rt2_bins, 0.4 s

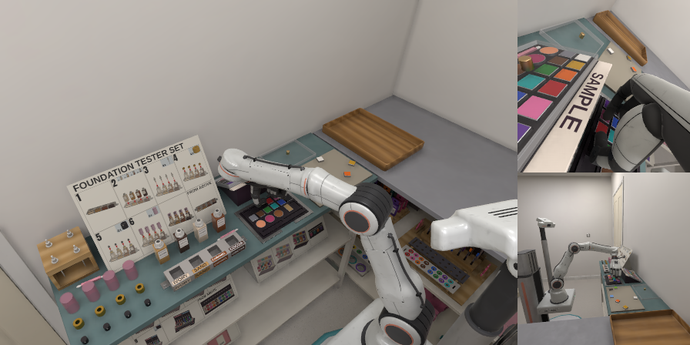R 635 8 16, -6 -6 -100, -1 -100 6, 14, tips 24 42 155, 24 91 157, 9 64 89, -15 61 79, -31 60 72. Base. Camera -45 585 930, 60 -46 -66, -61 -79 0

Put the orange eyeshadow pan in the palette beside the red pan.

0 117 76 149 131 126 162 234 128 129 128 128 127 127 128 126 137 129 126 132 127 126 132 128 128 128
